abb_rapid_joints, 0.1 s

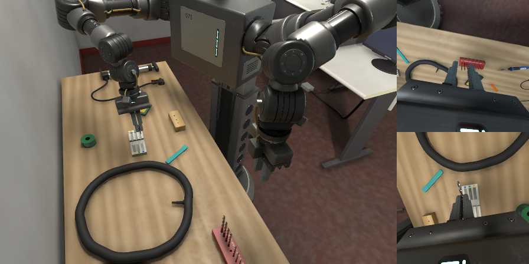R joints 98 12 -105 115 -59 -7 -53, 448 -4 116, 9 29 -95, 90 -43 -4, 4. L joints -21 132 11 118 -57 26 110, 409 474 251, 0 0 -100, 46 89 0, 24. Torso joints 766. Base. Camera 816 643 762, -53 -50 -68, -70 72 2
T_ROB_R: MoveAbsJ [98.4,12.3,-104.8,114.7,-59.2,-6.5,-53.3], vmax, fine, tool0;
T_ROB_R: g_MoveTo 3.8;
T_ROB_L: MoveAbsJ [-21.3,131.7,10.6,117.7,-56.8,26.5,110.1], vmax, fine, tool0;
T_ROB_L: g_MoveTo 24.5;
Set_torso [766.4];
Set_base [0.0,0.0,0.0];

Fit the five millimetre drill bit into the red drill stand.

T_ROB_R: MoveAbsJ [96.7,14.4,-100.6,116.5,-50.7,-12.5,-57.8], vmax, fine, tool0;
T_ROB_R: g_MoveTo 0.4;
T_ROB_L: MoveAbsJ [-21.9,135.0,12.1,116.5,-55.5,29.3,96.3], vmax, fine, tool0;
